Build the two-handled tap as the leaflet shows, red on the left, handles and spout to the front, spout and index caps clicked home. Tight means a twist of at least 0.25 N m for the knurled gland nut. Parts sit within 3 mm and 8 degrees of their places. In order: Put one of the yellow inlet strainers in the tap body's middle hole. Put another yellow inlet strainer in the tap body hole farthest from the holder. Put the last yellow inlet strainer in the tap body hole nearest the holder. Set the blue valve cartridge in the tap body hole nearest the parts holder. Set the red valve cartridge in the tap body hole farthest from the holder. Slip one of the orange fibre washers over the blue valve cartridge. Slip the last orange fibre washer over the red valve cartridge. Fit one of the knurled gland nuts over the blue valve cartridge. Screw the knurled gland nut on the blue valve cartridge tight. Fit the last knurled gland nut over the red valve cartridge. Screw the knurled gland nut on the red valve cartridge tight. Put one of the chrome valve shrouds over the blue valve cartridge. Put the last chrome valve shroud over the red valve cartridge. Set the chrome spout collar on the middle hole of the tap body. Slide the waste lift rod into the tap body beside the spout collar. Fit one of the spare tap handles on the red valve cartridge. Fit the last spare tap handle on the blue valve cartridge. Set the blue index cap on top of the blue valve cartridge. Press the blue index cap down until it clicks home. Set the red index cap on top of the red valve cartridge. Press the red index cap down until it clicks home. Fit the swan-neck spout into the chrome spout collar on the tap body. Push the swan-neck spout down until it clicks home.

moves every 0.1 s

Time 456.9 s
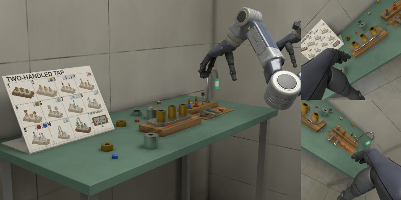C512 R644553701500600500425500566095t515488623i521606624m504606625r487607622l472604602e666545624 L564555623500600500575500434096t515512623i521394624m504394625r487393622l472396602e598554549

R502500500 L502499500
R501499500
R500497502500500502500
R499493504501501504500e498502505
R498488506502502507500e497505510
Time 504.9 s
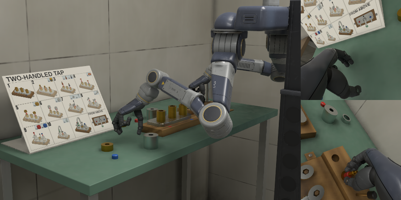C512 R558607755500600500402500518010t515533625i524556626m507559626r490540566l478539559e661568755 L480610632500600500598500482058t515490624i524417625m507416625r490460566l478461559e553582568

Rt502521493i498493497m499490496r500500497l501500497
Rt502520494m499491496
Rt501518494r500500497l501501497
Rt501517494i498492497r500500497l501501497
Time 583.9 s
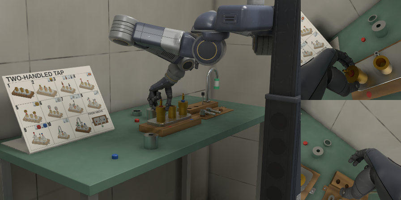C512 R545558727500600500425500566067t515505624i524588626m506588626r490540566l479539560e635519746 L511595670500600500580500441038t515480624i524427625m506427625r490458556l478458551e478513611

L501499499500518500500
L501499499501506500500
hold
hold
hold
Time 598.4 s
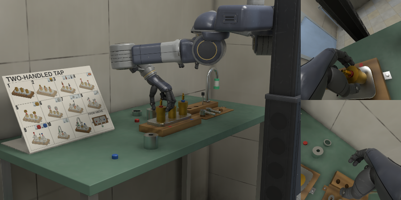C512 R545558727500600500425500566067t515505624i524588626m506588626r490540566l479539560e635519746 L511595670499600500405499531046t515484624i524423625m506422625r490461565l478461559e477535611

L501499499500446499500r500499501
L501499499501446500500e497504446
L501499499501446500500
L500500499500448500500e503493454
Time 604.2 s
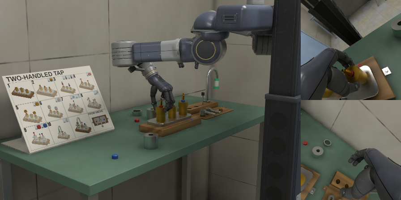C512 R545558727500600500425500566067t515505624i524588626m506588626r490540566l479539560e635519746 L512595671501600501423500564038t515480624i523427625m506428625r490457556l478458551e479533618

L500499498500538501500
L500499498500516501500
Lt501470491
L499500497500500501500
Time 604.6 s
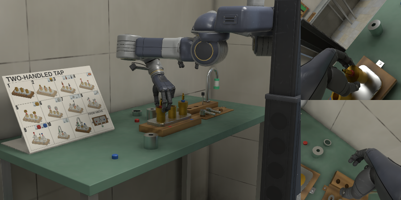C512 R545558727500600499425500566067t515505624i524588626m506588626r490540566l479539560e635520746 L512595671501600500450500587038t517480624i523427625m506428625r490457556l478458551e481529625

hold
L501499499500500500500
hold
Lt500470491m501512496
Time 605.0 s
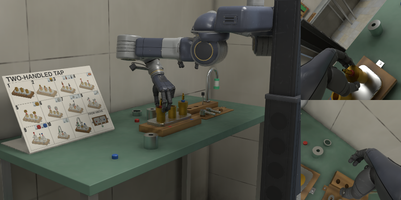C512 R545558727500600499425500566067t515505624i524588626m506588626r490540566l479539560e635520746 L512595671501600500450501587038t516480624i523427625m506428625r490457556l478458551e481529625

hold
hold
L501499499500500500500
hold
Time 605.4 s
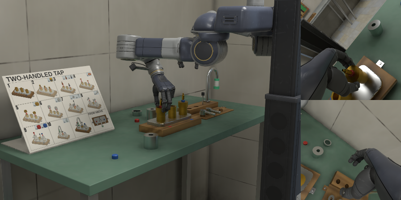C512 R545558727500600500425500566067t515505624i524588626m506588626r490540566l479539560e635520746 L512595671502600500450501587038t516480624i523427625m507428625r490457556l478458551e481529625

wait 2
Lt500482496i499509498m500508498
Lt500497500i500501500m500501500
Lt500501500i500499500m500499500
Lt500502500i500497500m500497500
L500500499t500503500i500496500m500496500
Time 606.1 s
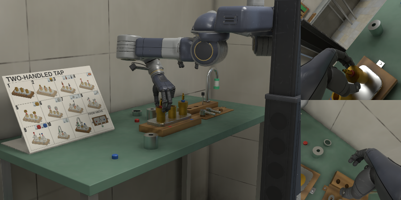C512 R545558727500600500425500566067t515505624i524588626m506588626r490540566l479539560e635520746 L512595671502600500450501587043t516483625i524425625m507426625r490457556l478458551e481529625

hold
Li500499500
Lt499501500r500502503l500501503
Lt499500500r500503504e500505500
L501499499500499502500t499499500r500502507l501502506e500513499
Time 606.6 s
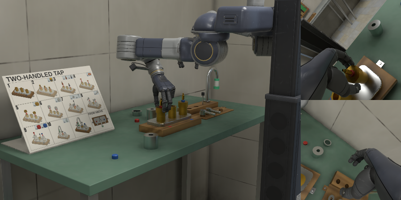C512 R545558727500600500425500566067t515505624i524588626m506588626r490540566l479539560e635520746 L512595671502600500450501587047t516485625i524423625m507423626r490459558l478459553e481530625

Le500521497
Lr500501503l500500503e501526496
L500500499500498500500r500500502l500500502e502524497
L499500498500480500500r500500502l500500502e495502487
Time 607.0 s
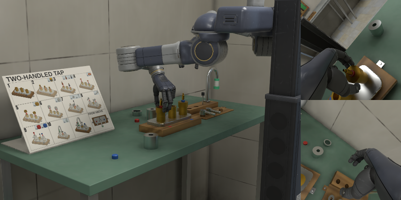C512 R545558727500600500425500566067t515505624i524588626m506588626r490540566l479539560e635520746 L512595671500600500448500586046t515484625i524423625m507423626r490460563l478460557e482540624

L499501498501458500500r500500502l501501502e487484472
L499500498501448500500r500500502e486490461
L499499497500446500500
L500499498500446499500
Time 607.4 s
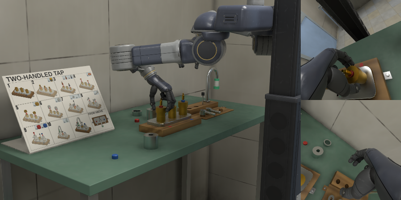C512 R545558727500600500425500566067t515505624i524588626m506588626r490540566l479539560e635519746 L512595670499600500405499530046t515484625i524423625m507423626r490460566l479461559e476537608

L501500499501446499500e496512447
L500499499501446500500
L500499499500447500500e502498450
L501499499500450500500
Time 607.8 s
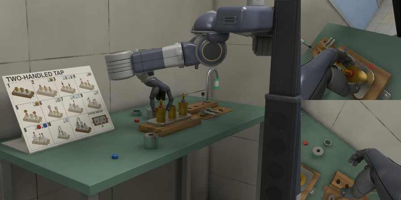C512 R545558727500600500425500566067t515505624i524588626m506588626r490540566l479539560e635520746 L511595670500600500413500451046t515484625i524423625m507423626r490460566l479461559e476540585

L501499499500452500500e504483467
L501500499501457500500
L501500499501465500500e501474487
L501499500500469499500e499469498
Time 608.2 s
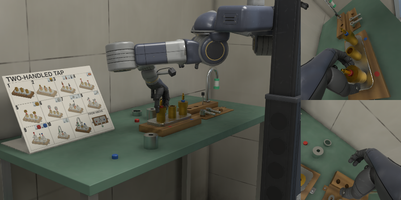C512 R545558727500600500425500566067t515505624i524588626m506588626r490540566l479539560e635520746 L511596670499600500460500408046t515484625i524423625m507423626r490460566l479461559e477530574

L501499500500470499500
L502500499500470500500
L502500499500469500500
L500499500500468500500
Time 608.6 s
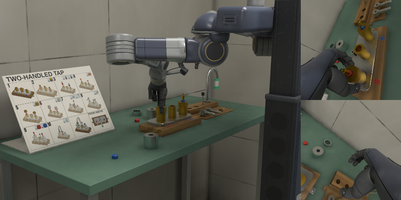C512 R545558727500600500425500566067t515505624i524588626m506588626r490540566l479539560e635520746 L512596670500600499499499400047t515484625i524423625m507422626r490460566l479461559e477528576

L499499500500462500500m499500500
L500499500500454500500e497531541
L500499501501449501500
L500500501500447501500e505529567
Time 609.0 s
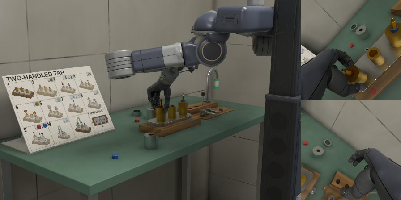C512 R545558727500600500425500566067t515505624i524588626m506588626r490540566l479539560e635520746 L511595670501600501566500425047t515484625i524423625m506422626r490460566l479461559e476542591

L501500500499446500500e509513571
L501500499499446500500e510491567
L501499499499459501500e509483549
L501499499499480501500
